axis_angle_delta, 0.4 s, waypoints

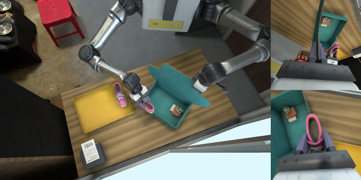R 569 -88 144, 42 48 -77, 76 -65 0, 42. L 508 160 310, -5 -8 -100, 86 -51 0, 2. Base. Camera 849 -101 1111, -34 -5 -94, -10 99 -2

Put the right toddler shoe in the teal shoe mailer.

right position: -0.7 10.1 -0.8; rotation: 0.06 -0.01 1.00 10.0; gripper: 3.7
left position: 0.0 0.0 0.0; rotation: 0.50 -0.79 0.35 0.1; gripper: 0.0
base: 0.0 0.0 0.0
